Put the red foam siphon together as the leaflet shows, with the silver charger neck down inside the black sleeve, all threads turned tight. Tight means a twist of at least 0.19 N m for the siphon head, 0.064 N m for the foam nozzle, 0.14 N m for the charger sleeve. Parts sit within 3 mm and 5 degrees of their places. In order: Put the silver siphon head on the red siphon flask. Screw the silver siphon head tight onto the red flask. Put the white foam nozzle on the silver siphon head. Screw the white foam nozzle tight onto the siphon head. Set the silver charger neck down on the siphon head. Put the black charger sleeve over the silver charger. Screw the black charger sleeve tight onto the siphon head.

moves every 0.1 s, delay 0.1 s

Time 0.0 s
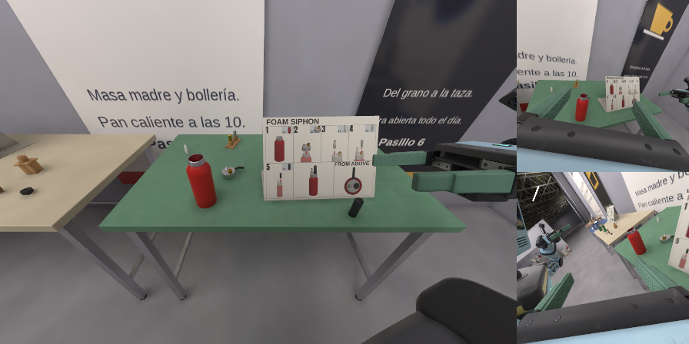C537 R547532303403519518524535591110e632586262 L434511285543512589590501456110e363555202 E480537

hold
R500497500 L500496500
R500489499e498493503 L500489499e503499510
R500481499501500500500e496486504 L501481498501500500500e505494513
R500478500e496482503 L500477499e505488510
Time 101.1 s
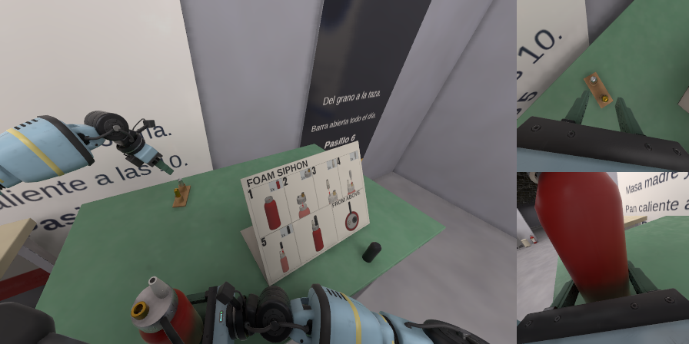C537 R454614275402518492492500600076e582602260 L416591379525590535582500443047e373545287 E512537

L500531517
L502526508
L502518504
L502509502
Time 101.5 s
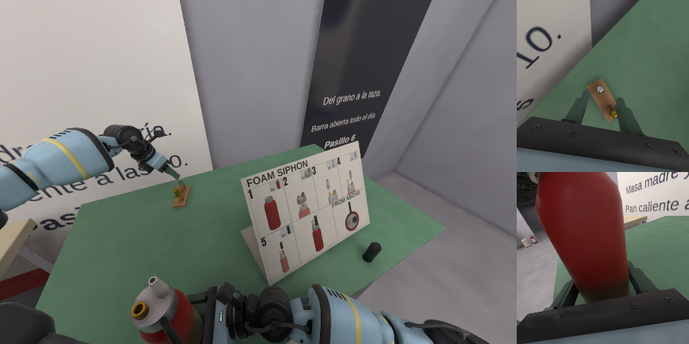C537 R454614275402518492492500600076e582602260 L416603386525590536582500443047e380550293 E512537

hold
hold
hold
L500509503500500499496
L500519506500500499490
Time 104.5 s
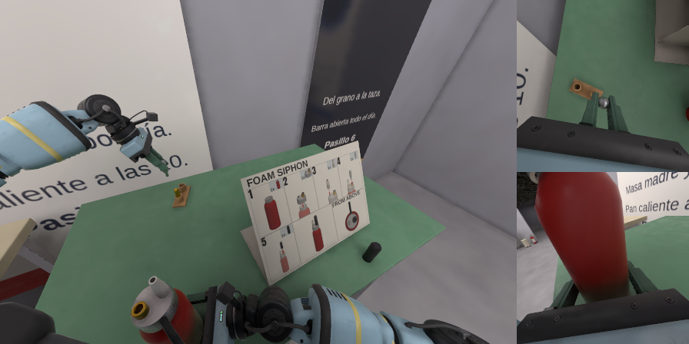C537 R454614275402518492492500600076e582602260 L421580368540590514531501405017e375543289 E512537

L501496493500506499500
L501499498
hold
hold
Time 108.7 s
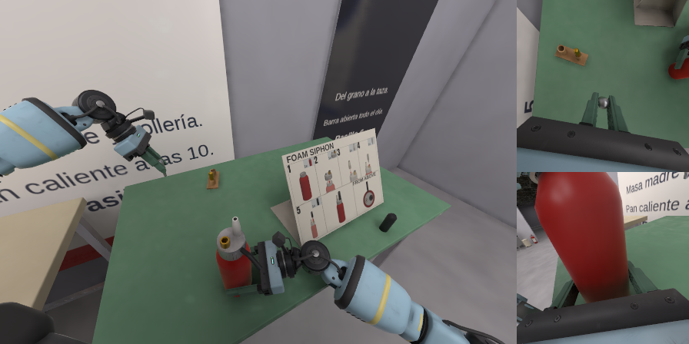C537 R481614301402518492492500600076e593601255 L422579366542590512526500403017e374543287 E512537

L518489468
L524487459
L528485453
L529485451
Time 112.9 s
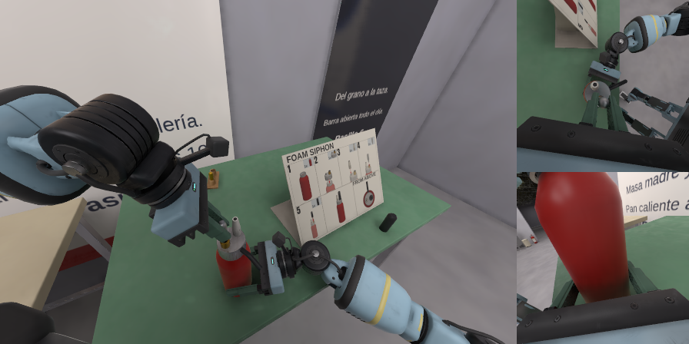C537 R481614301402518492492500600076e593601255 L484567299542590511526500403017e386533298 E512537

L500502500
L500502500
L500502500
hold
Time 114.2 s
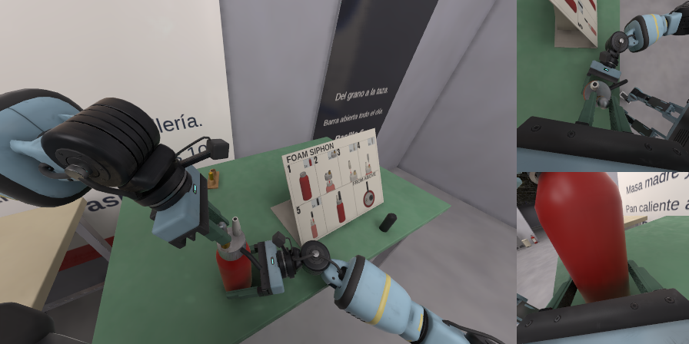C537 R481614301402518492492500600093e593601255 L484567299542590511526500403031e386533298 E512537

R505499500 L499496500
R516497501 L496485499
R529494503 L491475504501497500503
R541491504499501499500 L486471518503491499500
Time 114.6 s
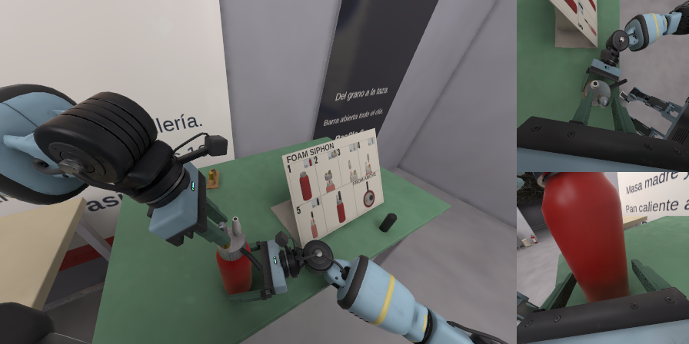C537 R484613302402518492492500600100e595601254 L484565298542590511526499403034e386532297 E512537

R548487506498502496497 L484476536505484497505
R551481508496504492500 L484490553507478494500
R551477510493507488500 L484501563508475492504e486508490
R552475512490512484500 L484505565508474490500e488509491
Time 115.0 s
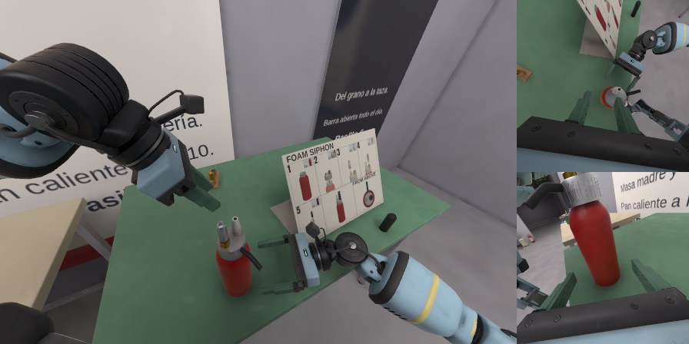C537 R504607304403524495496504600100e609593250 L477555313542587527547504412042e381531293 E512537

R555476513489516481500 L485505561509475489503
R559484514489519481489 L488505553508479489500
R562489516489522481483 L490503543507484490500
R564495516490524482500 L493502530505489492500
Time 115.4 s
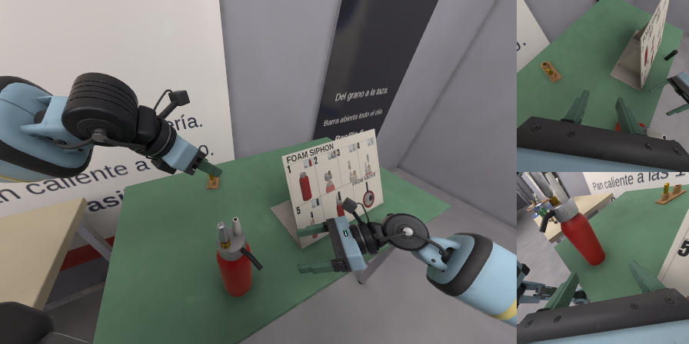C537 R528598310413549510521517596086e626573246 L471558339541576551575504434049e377536290 E512537

R565498516492526484494 L496501518503493495500
R565499516495528485500 L499500508
R566500517497529487494e515477476
R566499517499530489500
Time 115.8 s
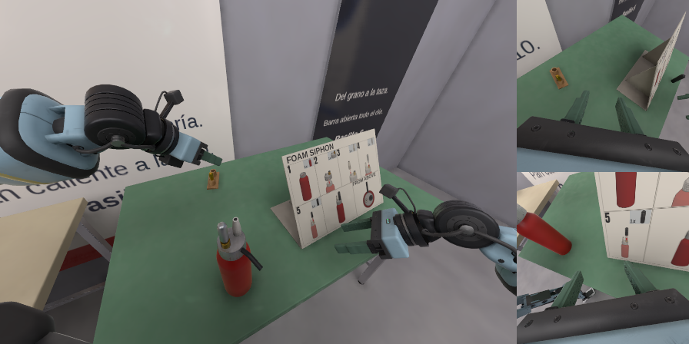C537 R556597317437570533560518578074e635560236 L468558348540570559582500443049e376538290 E512537

R566498516501530491494
R566497516504530493500 L500500500
R564499517506530494495
R559503517508528496500
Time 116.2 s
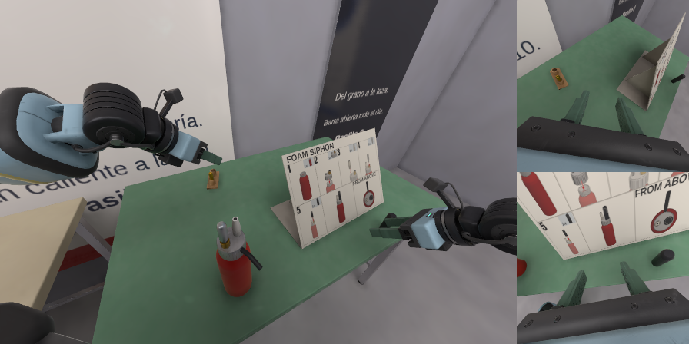C537 R589595324471576559592506538057e640553223 L468558348540570559582500443049e376538290 E512537

R549510518508523498500
R531521519506515499500e498506505
R515526518503507499500 Le499497499
R504522513
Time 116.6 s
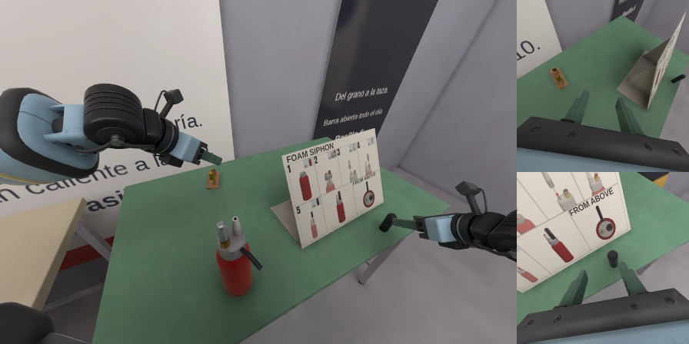C537 R607601332492570571599501510057e640555223 L468558348540570559582500443049e376538290 E512537

R499515508501501500500
R499507503
R499502501500500500500
R500500500
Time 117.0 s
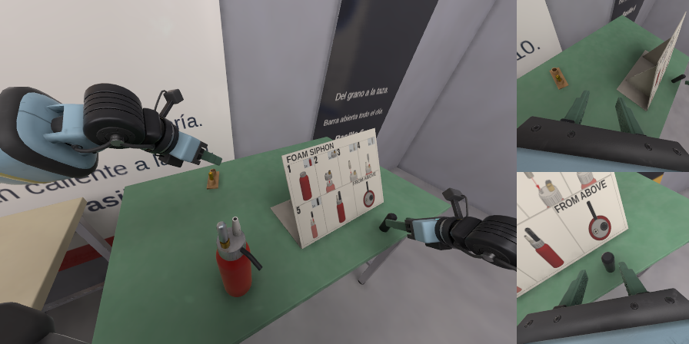C537 R607606335493569572600500509057e639557225 L468558348540570559582500443049e376537290 E512537

hold
R501503502500500500495
R504509509
R506516516500500500489
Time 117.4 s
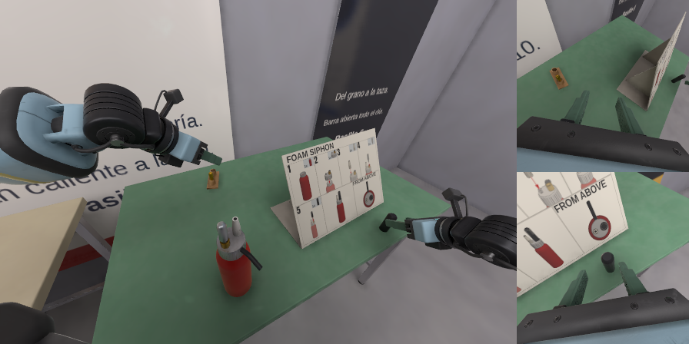C537 R607607336493570572600500509057e639557226 L468558348540570559582500443049e376537290 E512537

R505519520
R502518520500500500496
R500515515
R499510509
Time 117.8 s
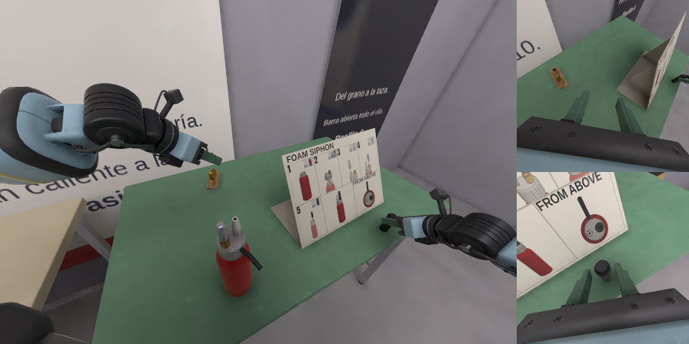C537 R609614343493570571600500509042e636561232 L468558348540570559582500443049e376537290 E512537

hold
R500501501
hold
hold
R500499500500500500475
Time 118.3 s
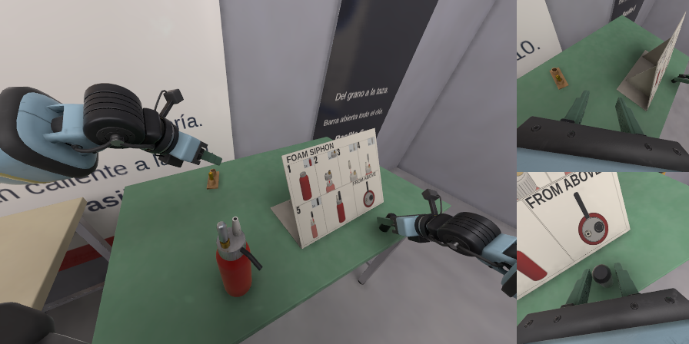C537 R609617346493570571600500509042e635563235 L468558348540570559582500443049e376537290 E512537

hold
hold
hold
hold
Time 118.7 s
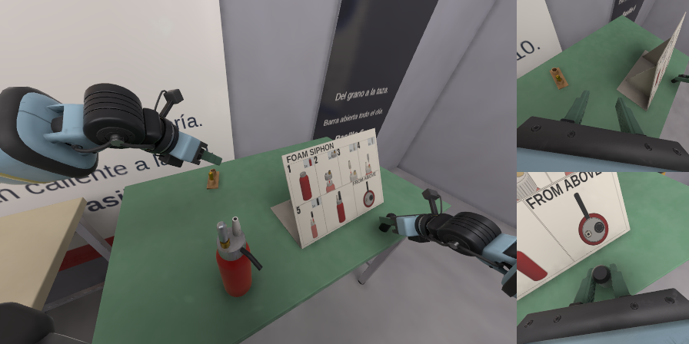C537 R609616346493570571600500509026e635563235 L468558348540570559582500443049e376537290 E512537

hold
R500488500
R498475499499499499500
R488465495497495498500
R475461490495490497500
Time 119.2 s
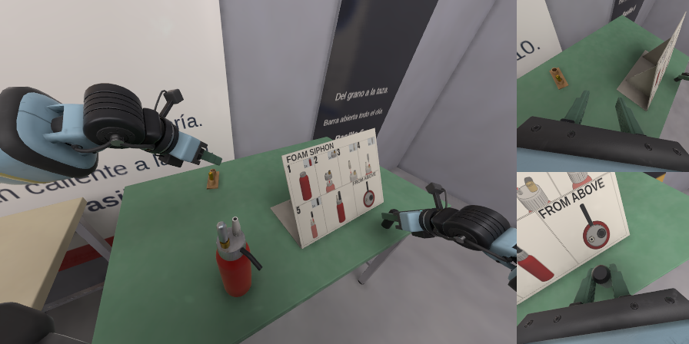C537 R608610345493571571599499510026e635561234 L468558348540570559582500443049e376537290 E512537

R462462484492484496500
R453467481491479495500e499481510
R449469479491477496500
R449469479492477497500
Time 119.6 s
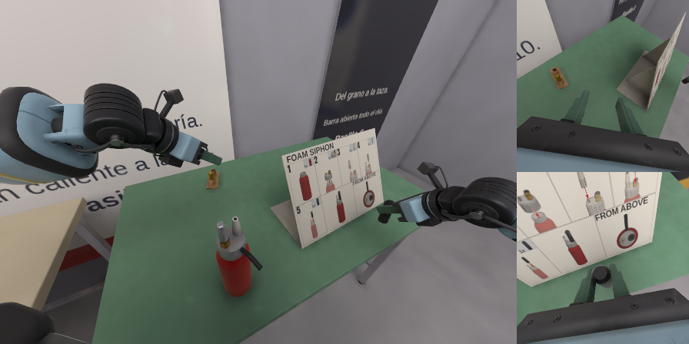C537 R588592337479579557592496539026e635552238 L468558348540570559582500443049e376537290 E512537

R449468479493476498500
R449468478494476499500
R448467478495476500500
R448467479496476501500e487486524
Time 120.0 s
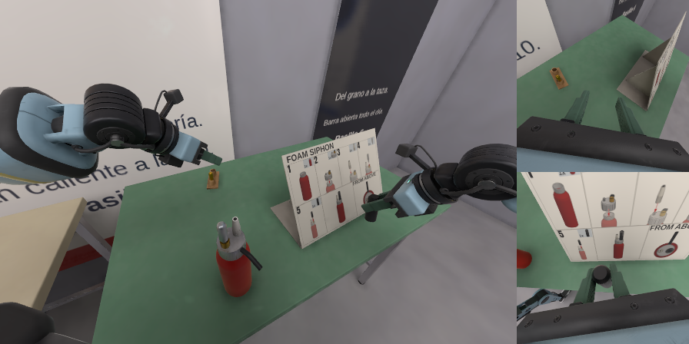C537 R566578328464584540572498569026e632547246 L468558348540570559582500443049e376537290 E512537

R449467479497475502500e486486524
R449467479498475504500e485489523
R449467478499476505500
R450466479500477506500
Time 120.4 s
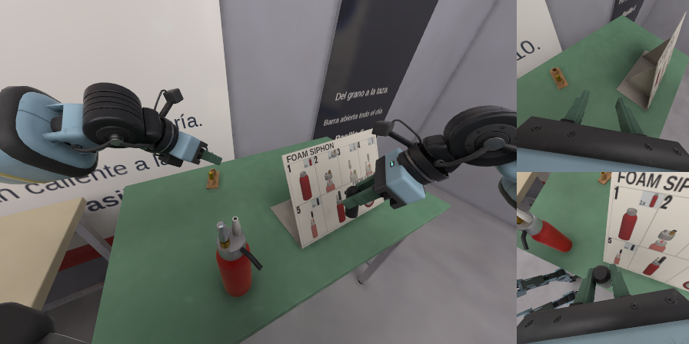C537 R544564318448583522542503591026e625542256 L468558348540570559582500443049e376537290 E512537

R450467479500477507500
R450466479501477508500
R451468479502478509500
R454471481503481509500
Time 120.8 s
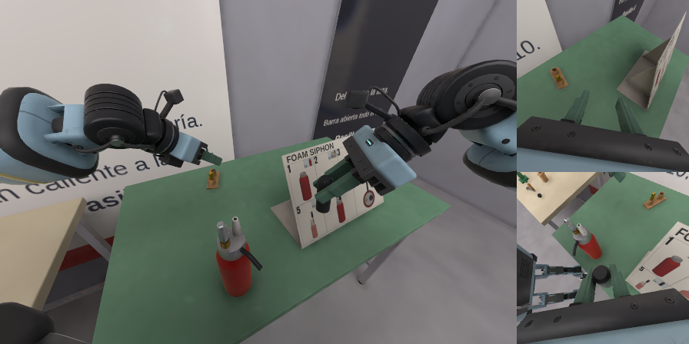C537 R525551310437577505513504599026e618540264 L468558348540570559582500443049e376538290 E512537

R457479484503485508500
R462488488502489506500
R473498493501494504500e486499510
R483505497
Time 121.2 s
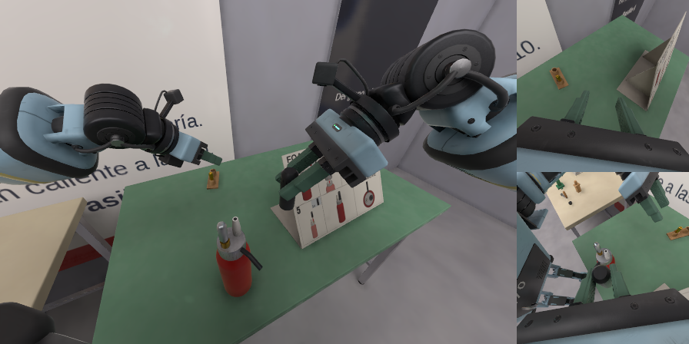C537 R508543304429570494492501600026e607539273 L468558348540570559582500443049e376538290 E512537

hold
R498502500
R500500500
hold
R499500500
R490501498
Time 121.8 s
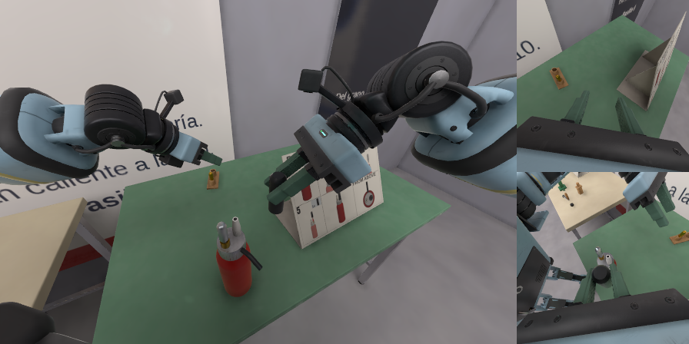C537 R505545303429570494492500600026e605539275 L468558348540570559582500443049e376538290 E512537

R478502495
R468502493
R462502492501500500500
R461503492
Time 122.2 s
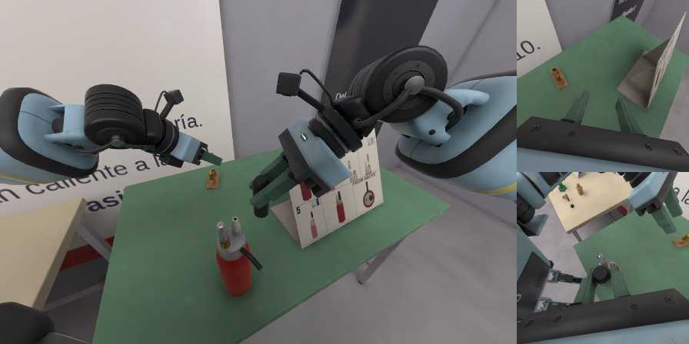C537 R496545301429570493491501600026e600538278 L468558348540570559582500443049e376538290 E512537

R464506492
R476513495
R489520498
R497523499
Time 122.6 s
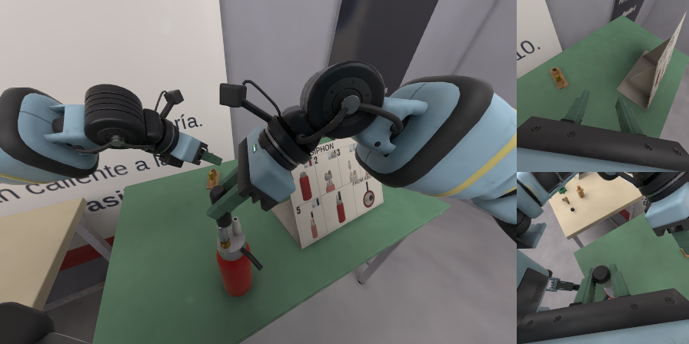C537 R482548298429570494491500600026e590537283 L468558348540570559582500443049e376538290 E512537

R500522499500499500500
R501519499
R500514500
R500508500
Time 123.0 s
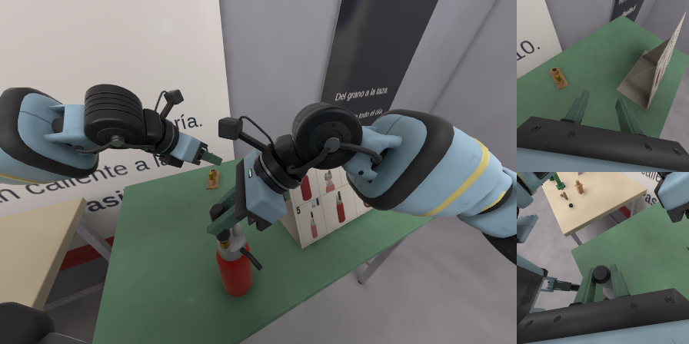C537 R481558298429570493491500600026e590543282 L468558348540570559582500443049e376538290 E512537

hold
hold
hold
R500501501
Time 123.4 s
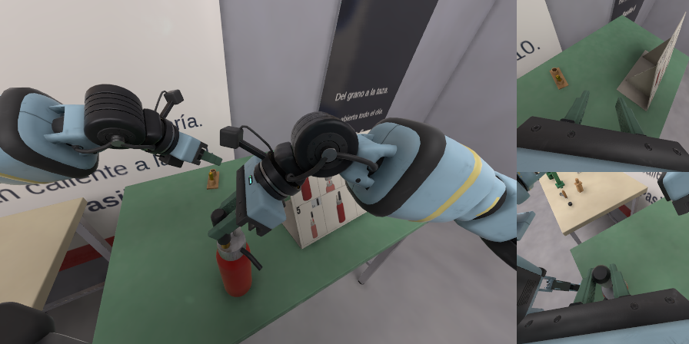C537 R481560298429570493491500600026e591544282 L468558348540570559582500443049e376538290 E512537

R500503501
R500504500
R500504500
R500504500
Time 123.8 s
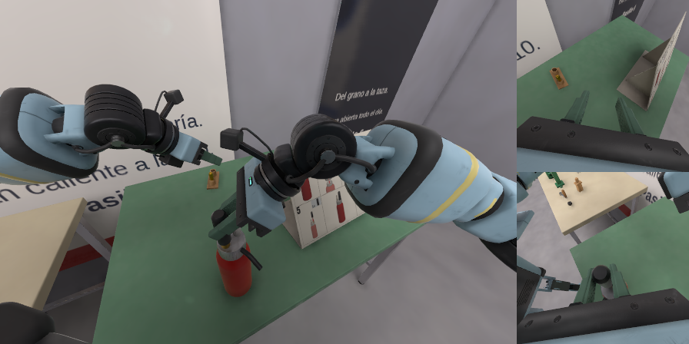C537 R481561298429570493491500600026e591545282 L468558348540570559582500443049e376538290 E512537

R500504500
R500503500
R500503500
R500503500
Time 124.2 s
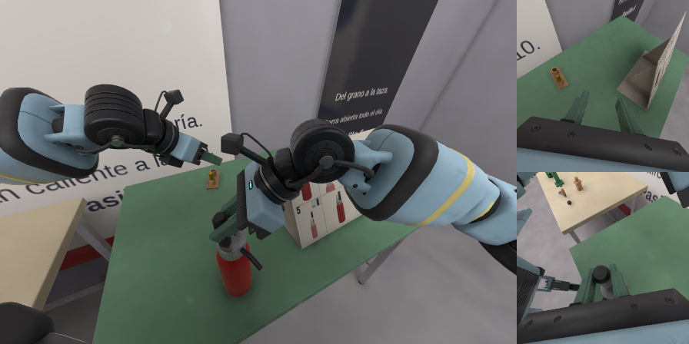C537 R481562298429570493491500600026e591545282 L468558348540570559582500443049e376538290 E512537

R500503500
hold
hold
hold
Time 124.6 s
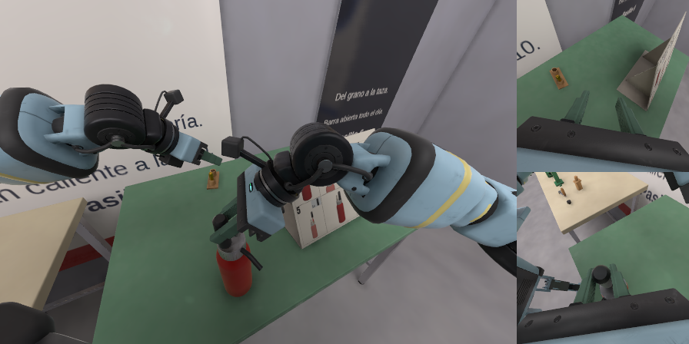C537 R481564298429570493491500600026e591546282 L468558348540570559582500443049e376538290 E512537

hold
hold
R500501500
R500502500
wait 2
R499503500
hold
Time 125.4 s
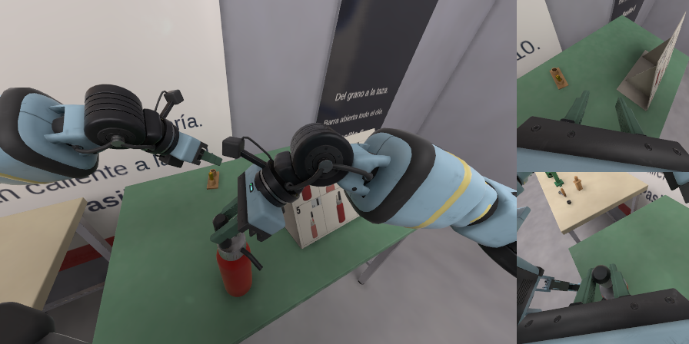C537 R481564298429570493491500600026e591546282 L468558348540570559582500443049e376538290 E512537

hold
R500502500
R500502500500500500517
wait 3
R501498500
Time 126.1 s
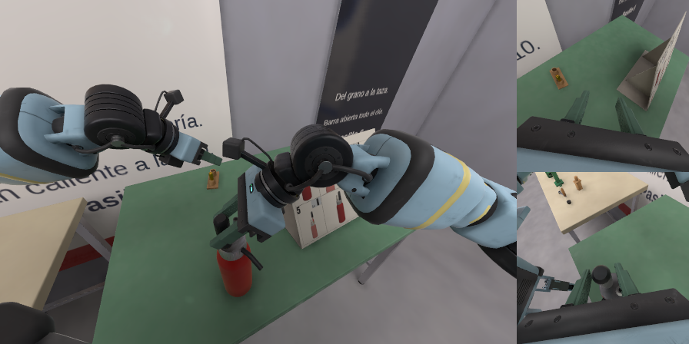C537 R481564298429570493491500600043e591547282 L468558348540570559582500443049e376538290 E512537

R505490500e506491498
R512483501500500501511
R522486502499500506500
R529496504499500512517
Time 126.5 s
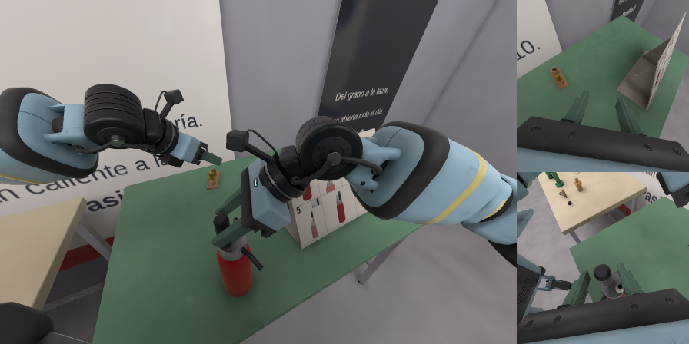C537 R483560298428569493491500600054e593544281 L468558348540570559582500443049e376538290 E512537

R531517506498500517500
R528535506498500520518
R526544505498500521500
R524546504498500520511
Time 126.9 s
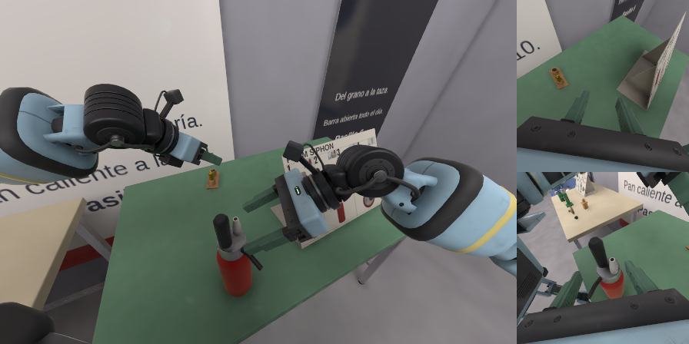C537 R496566301414551492491500600085e607562271 L468558348540570559582500443049e376538290 E512537

R521549504498500517500
R517551504499500514505
R511550502499500511500
R504548501499500508500
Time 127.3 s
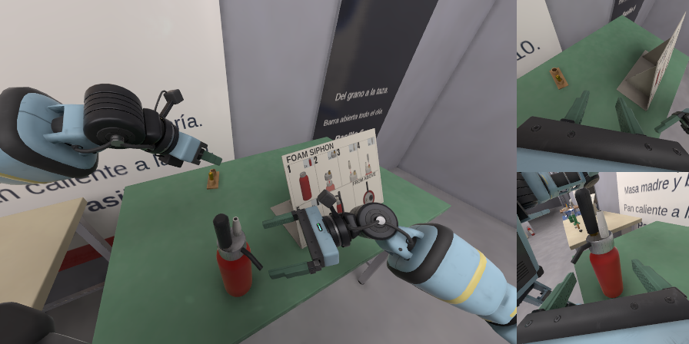C537 R505587303404527492491500600101e612586254 L468558348540570559582500443049e376538290 E512537

R496542500500500504500
R490534499500500502500
R489524499
R491515499
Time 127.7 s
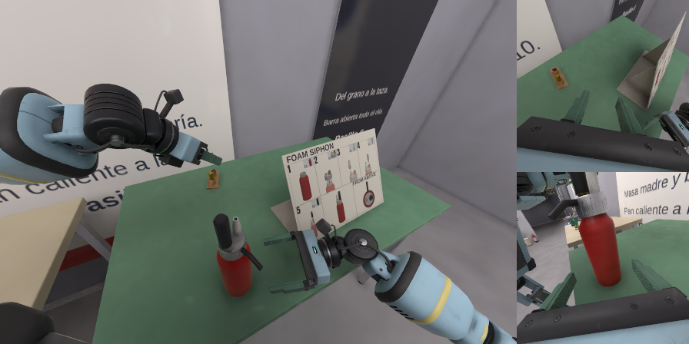C537 R505606303402519492492500600101e607597247 L468558348540570559582500443049e376538290 E512537

R495507500
hold
hold
hold
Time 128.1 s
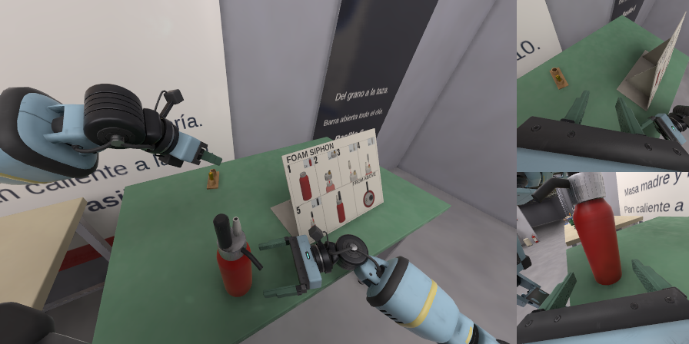C537 R502610303402519492492500600101e604599247 L468558348540570559582500443049e376538290 E512537

R490502500 L503498491493494497500
R480503500 L506496481485486494500
R473504499500499500500e486502511 L510494471478477492500
R470505498500499500497 L512492462472470491500
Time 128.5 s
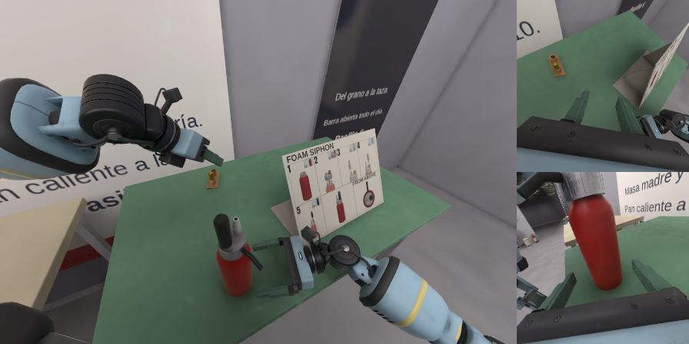C537 R497611303402519492491500600101e602600249 L470557342537576554589488457049e378536291 E512537

R470506498e490502506 L514491457470464492500e528477519
R472506497e483505508 L514490455470461494500e531474518
R479504498e485505505 L514489455472459497500e534474516
R486503499 L513489455473457499500e535475514
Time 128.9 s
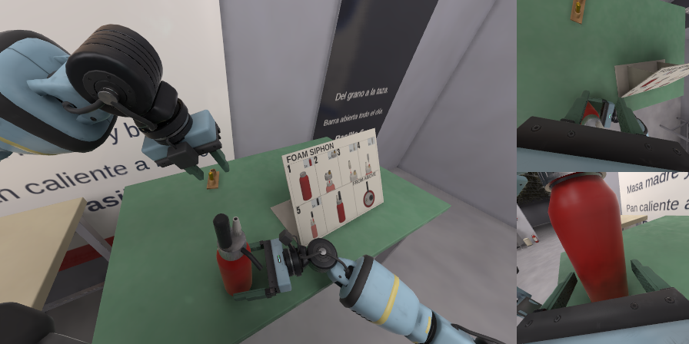C537 R484613301402519490490500600098e594601254 L476553324522592533594471519049e389527299 E512537

R494501500 L513490455475456502500e535475511
L513492456478458505500e530467503
L512497462482463506500e524467498
L509501470487470506500e517470494
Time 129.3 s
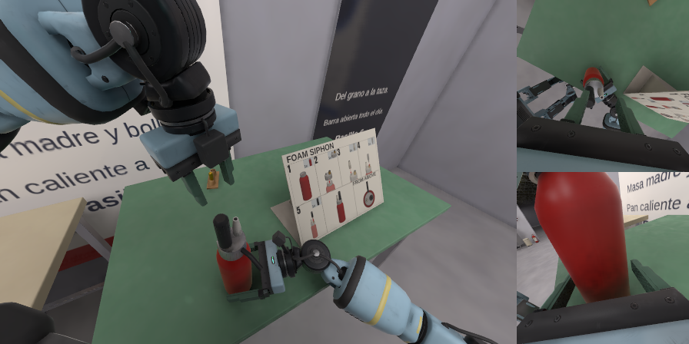C537 R481614301402519491491500600098e592602254 L482549304503600506558493581049e405512302 E512537

R499500500 L504508483493483504500e508484496
R499501500500500500467 L501512494497494501500e501498499
L500509500
hold
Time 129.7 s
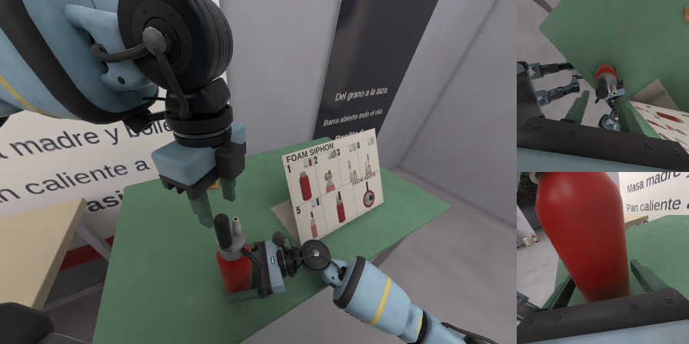C537 R481614301402519491491500600088e592602254 L483552299499600500544501590049e408507301 E512537

hold
hold
hold
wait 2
L500507498500500500496
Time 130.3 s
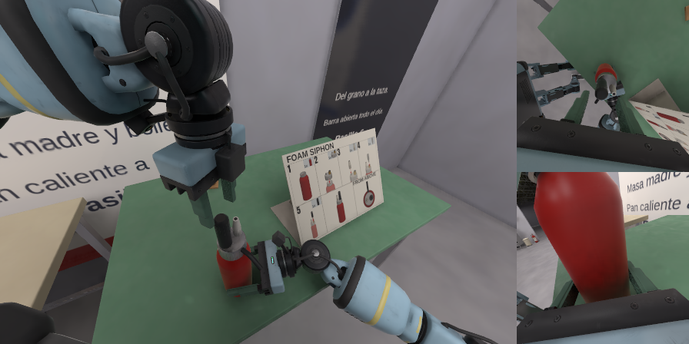C537 R481614301402519491491500600076e592602254 L483552299500600500544500590049e408508301 E512537

L500515497501500499491
L500519498
L500519499
L500517500
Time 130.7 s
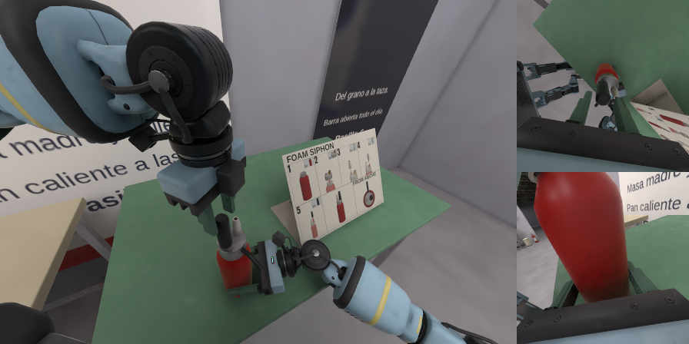C537 R481614301402519491491500600076e592602254 L483560298500600501544499590040e407511303 E512537

L501512500
L500506500
L500502500500500500477
hold
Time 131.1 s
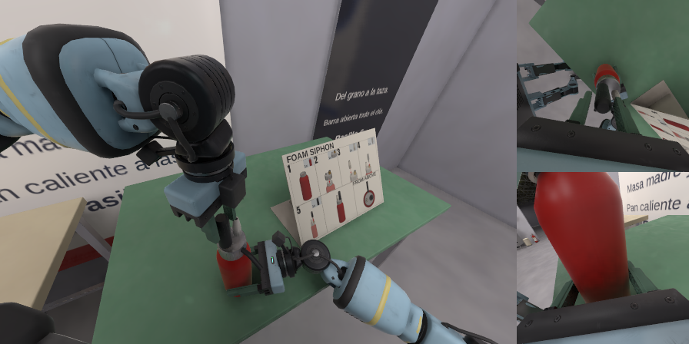C537 R481614301402519491491500600076e592602254 L483563298500600501544499590040e407513303 E512537

hold
hold
L500500500500502500500
L500500500500514500500
